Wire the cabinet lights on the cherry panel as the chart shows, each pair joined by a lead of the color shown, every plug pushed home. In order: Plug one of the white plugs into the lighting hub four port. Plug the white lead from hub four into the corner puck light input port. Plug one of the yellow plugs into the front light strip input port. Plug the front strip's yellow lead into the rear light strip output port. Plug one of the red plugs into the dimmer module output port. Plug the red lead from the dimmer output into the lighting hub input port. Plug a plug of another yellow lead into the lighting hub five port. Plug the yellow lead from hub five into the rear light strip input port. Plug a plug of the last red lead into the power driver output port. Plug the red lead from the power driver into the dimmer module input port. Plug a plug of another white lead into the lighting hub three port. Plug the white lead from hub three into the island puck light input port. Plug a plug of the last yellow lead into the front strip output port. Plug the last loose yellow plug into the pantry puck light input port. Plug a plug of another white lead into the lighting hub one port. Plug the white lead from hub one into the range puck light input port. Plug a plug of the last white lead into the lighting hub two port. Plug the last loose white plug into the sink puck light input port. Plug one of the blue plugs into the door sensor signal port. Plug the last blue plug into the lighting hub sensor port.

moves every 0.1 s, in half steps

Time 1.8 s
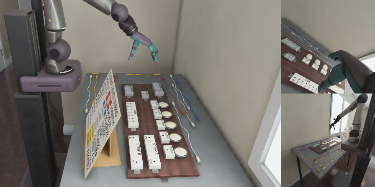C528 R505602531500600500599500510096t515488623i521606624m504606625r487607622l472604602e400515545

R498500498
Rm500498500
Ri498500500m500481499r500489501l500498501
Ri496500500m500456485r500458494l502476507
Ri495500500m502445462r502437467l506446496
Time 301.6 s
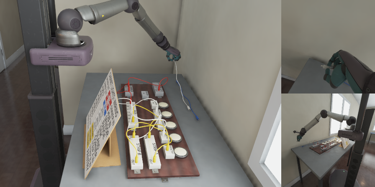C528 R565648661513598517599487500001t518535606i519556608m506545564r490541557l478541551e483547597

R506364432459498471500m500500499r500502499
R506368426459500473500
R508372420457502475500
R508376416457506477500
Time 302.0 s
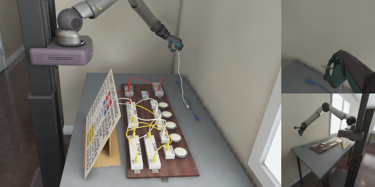C528 R566627649528596495596473505001t518535606i519556608m506545563r490543556l478542551e477530596

R508382412455506479500
R508386406454506481500e464440487
R509394400452508483500e466448487
R507400396452508485500e468452487
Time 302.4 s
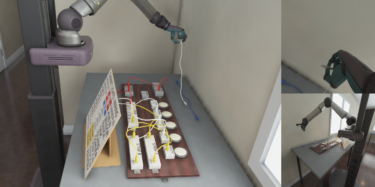C528 R569608634538588471593464510001t518535606i519556608m506545563r490543556l478542551e471519594

R505406390450508485500
R501414386450506487500
R499422378448504487500i501493497
R495430374446504487500
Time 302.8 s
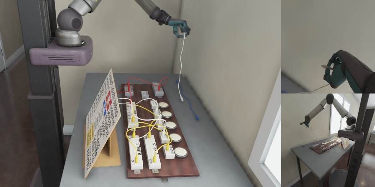C528 R570594615543573447590460518001t518535606i519556608m506545563r490543556l478542551e466512591

R489440370444502487500t500505498i501494497
R485450368444500489500t500503499i501496498
R478464363448496489500m500500502r500499501l501499501
R472476359452494491500r500499502l501499502e474472487
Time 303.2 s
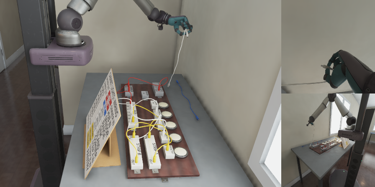C528 R568584593547551428587461530001t518534606i519556608m506545563r490543556l478542551e462506588

R462490357460488495500m500500502e474470481
R452504357468484499500
R444518360474482503500
R435532364476482505500
